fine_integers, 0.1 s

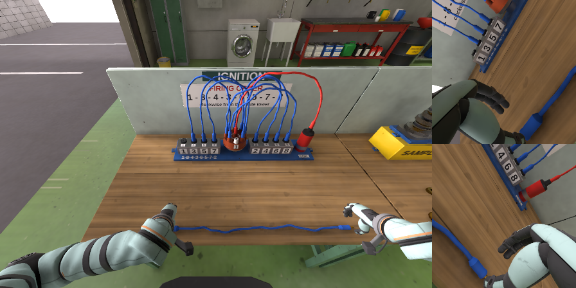R 328 -451 57, 0 -19 -98, 100 0 0, 38, tips 12 14 105, 18 64 106, 4 64 105. L 327 146 62, 0 20 -98, -100 0 0, 41, tips 13 -12 105, 18 -66 106, 4 -66 105. Base. Head 0 38. Camera 139 -6 610, 71 0 -71, 0 -100 0
32823,-45066,5732,21199,21240,-2109,3772,1228,1386,10460,1768,6405,10557,388,6431,10530,32670,14634,6245,-21120,21193,2168,4136,1258,-1238,10486,1757,-6639,10552,385,-6629,10537,0,0,0,11,6716

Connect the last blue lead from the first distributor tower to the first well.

32412,-44784,6071,21157,21200,-2090,3813,1244,1320,10489,1765,6424,10559,392,6448,10578,32231,14905,6384,-21122,21183,2076,4119,1245,-1242,10489,1753,-6671,10530,386,-6670,10497,0,0,0,11,6716
